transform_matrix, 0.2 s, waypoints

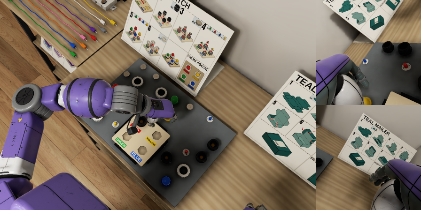R 500 -180 269, 0 0 -100, 100 0 0, 96, tips 15 -12 123, 21 106 124, 4 106 125, -13 107 122. L 575 177 103, 0 0 -100, -90 44 0, 33, tips 15 -14 124, 15 -80 126, 6 -43 73, -10 -40 66. Base. Camera 350 -79 987, 26 33 -91, 77 -63 0
right matrix: 0.000 1.000 0.002 0.500 1.000 0.000 -0.001 -0.180 -0.001 0.002 -1.000 0.269; gripper: 0.096; thumb: 0.015 -0.012 0.123; index: 0.021 0.106 0.124; middle: 0.004 0.106 0.125; ring: -0.013 0.107 0.122
left matrix: -0.444 -0.896 -0.001 0.575 -0.896 0.444 -0.003 0.177 0.003 0.000 -1.000 0.103; gripper: 0.033; thumb: 0.015 -0.014 0.124; index: 0.015 -0.080 0.126; middle: 0.006 -0.043 0.073; ring: -0.010 -0.040 0.066
base: 0.000 0.000 0.000

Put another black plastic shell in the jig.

right matrix: 0.000 1.000 0.001 0.500 1.000 0.000 0.000 -0.180 0.000 0.001 -1.000 0.269
left matrix: -0.460 -0.888 -0.001 0.602 -0.888 0.460 -0.003 0.134 0.003 0.000 -1.000 0.106; middle: 0.006 -0.043 0.074
